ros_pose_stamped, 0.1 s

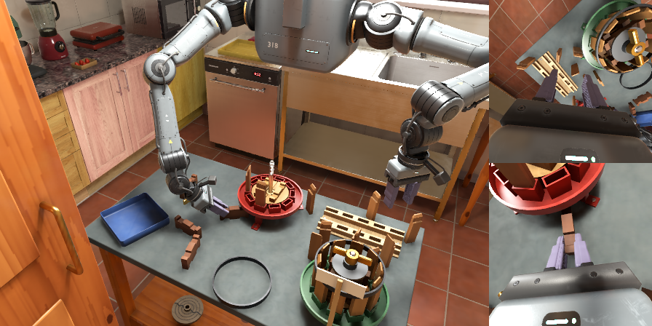R 350 -118 840, -44 56 -71, 79 61 0, 19. L 330 420 1101, 0 0 -100, 71 -71 0, 48. Base. Camera 1162 419 1731, -71 -40 -58, -49 87 0
right_pose: {position: {x: 0.3504, y: -0.1177, z: 0.8404}, orientation: {x: -0.407, y: -0.829, z: -0.167, w: 0.345}}
right_gripper: {position: 0.0190}
left_pose: {position: {x: 0.3301, y: 0.4204, z: 1.1013}, orientation: {x: 0.924, y: 0.382, z: 0.000, w: 0.002}}
left_gripper: {position: 0.0480}
base: {forward: 0.0000, left: 0.0000, turn_left: 0.000}

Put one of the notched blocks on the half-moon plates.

right_pose: {position: {x: 0.3574, y: -0.1241, z: 0.8404}, orientation: {x: -0.408, y: -0.829, z: -0.167, w: 0.345}}
right_gripper: {position: 0.0000}
